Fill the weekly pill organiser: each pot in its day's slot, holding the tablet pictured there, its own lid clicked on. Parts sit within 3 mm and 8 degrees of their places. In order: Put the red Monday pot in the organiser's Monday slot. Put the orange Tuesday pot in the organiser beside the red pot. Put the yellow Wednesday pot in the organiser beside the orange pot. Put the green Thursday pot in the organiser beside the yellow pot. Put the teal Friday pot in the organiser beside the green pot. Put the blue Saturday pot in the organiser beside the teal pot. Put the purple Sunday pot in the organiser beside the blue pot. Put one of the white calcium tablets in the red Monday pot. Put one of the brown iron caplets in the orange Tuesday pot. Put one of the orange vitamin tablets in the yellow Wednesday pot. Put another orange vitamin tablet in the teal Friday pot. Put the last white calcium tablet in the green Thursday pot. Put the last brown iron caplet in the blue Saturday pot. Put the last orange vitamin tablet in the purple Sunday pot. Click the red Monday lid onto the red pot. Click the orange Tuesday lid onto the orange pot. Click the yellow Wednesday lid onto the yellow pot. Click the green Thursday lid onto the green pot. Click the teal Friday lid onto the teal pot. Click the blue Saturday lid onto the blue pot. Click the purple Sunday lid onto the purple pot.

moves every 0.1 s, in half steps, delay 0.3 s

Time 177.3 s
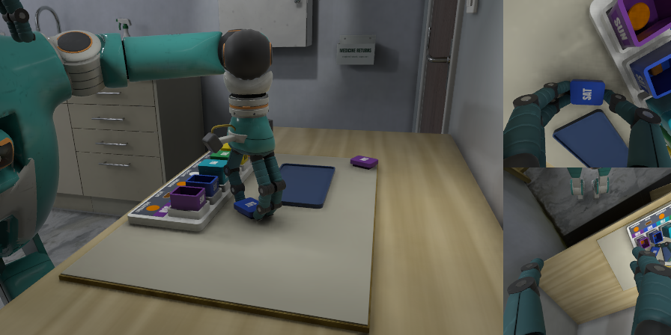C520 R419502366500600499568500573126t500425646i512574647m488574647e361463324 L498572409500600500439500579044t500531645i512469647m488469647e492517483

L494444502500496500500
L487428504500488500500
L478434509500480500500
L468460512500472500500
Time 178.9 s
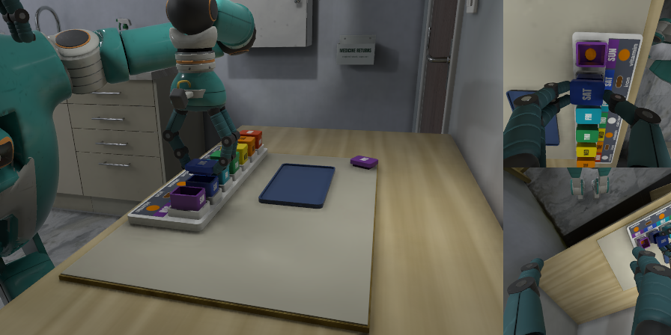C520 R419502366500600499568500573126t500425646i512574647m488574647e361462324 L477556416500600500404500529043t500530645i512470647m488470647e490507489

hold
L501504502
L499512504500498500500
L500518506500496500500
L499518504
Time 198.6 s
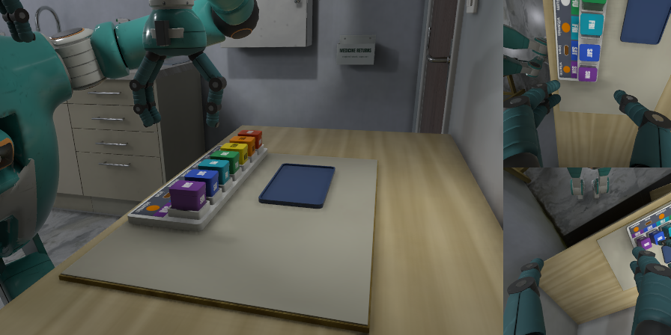C520 R419502366500600499568500573126t500425646i512574647m488574647e361462324 L473535403500600500597500474079t500549646i512453647m488452647e492498472

done
